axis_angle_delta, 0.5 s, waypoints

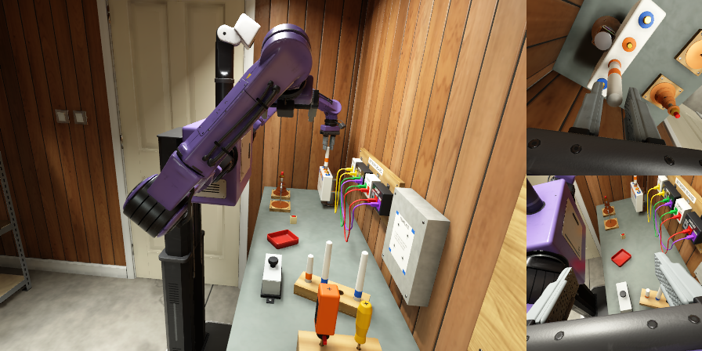R 276 -323 579, 2 87 -49, 100 -2 0, 94. L 483 607 317, 0 0 -100, -91 -42 0, 29. Base. Camera 295 -997 642, -10 95 -30, 99 11 5

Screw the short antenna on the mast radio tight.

right position: 0.0 0.0 0.0
left position: 0.0 0.0 0.1; rotation: -0.03 -0.04 1.00 3.0; gripper: 0.0
base: 0.0 0.0 0.0
